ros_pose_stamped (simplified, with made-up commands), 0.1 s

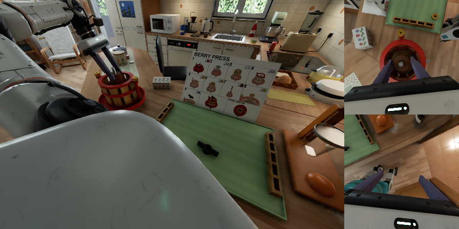R 330 -280 347, 0 0 -100, 0 -100 0, 128. L 176 703 202, 26 -21 -94, -63 -77 0, 63. Base. Head 58 44. Camera 114 70 471, 38 61 -69, 85 -53 0
right_pose: {position: {x: 0.3297, y: -0.2802, z: 0.3470}, orientation: {x: -1.000, y: 0.001, z: -0.001, w: 0.000}}
right_gripper: {position: 0.1280}
left_pose: {position: {x: 0.1763, y: 0.7033, z: 0.2019}, orientation: {x: 0.928, y: -0.331, z: 0.161, w: 0.058}}
left_gripper: {position: 0.0634}
base: {forward: 0.0000, left: 0.0000, turn_left: 0.000}
head: {pan: 1.010, tilt: 0.768}

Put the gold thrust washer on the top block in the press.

right_pose: {position: {x: 0.3296, y: -0.2804, z: 0.3470}, orientation: {x: -1.000, y: 0.001, z: -0.001, w: 0.000}}
left_pose: {position: {x: 0.1765, y: 0.7018, z: 0.2250}, orientation: {x: 0.927, y: -0.333, z: 0.162, w: 0.057}}
head: {pan: 1.008, tilt: 0.768}
